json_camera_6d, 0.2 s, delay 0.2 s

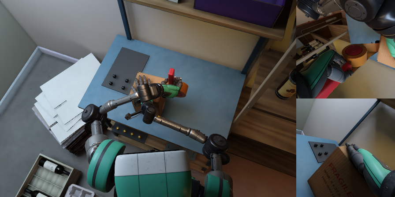R -29 -12 1360, 3 3 100, -24 -97 3, 29, tips 55 104 75, 26 143 98, 4 153 103, -18 147 96, -40 123 86. L 113 -81 1169, 27 -65 71, -79 -57 -23, 14, tips 23 -30 124, 19 -62 127, 4 -55 125, -12 -50 120, -27 -54 109. Base. Camera 1448, -8 -39 -92
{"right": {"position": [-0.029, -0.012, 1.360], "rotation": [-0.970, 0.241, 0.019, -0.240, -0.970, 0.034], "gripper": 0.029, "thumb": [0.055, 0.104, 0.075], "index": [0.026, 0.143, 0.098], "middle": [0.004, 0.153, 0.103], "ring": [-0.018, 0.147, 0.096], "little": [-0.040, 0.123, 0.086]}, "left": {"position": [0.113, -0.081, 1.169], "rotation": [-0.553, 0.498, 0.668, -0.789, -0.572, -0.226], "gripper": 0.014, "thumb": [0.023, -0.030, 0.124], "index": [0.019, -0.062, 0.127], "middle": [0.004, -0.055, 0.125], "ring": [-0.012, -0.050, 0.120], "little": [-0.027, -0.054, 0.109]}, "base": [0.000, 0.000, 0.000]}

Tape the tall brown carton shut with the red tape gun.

{"right": {"position": [-0.028, -0.010, 1.366], "rotation": [-0.971, 0.239, 0.022, -0.237, -0.970, 0.061], "gripper": 0.026, "thumb": [0.056, 0.103, 0.076], "index": [0.026, 0.140, 0.101], "middle": [0.003, 0.149, 0.107], "ring": [-0.018, 0.147, 0.096], "little": [-0.039, 0.123, 0.086]}, "left": {"position": [0.109, -0.093, 1.142], "rotation": [-0.568, 0.491, 0.660, -0.781, -0.575, -0.244], "gripper": 0.000, "thumb": [0.008, -0.061, 0.109], "index": [0.019, -0.034, 0.114], "middle": [0.004, -0.052, 0.124], "ring": [-0.012, -0.050, 0.120], "little": [-0.027, -0.053, 0.108]}, "base": [0.000, 0.000, 0.000]}
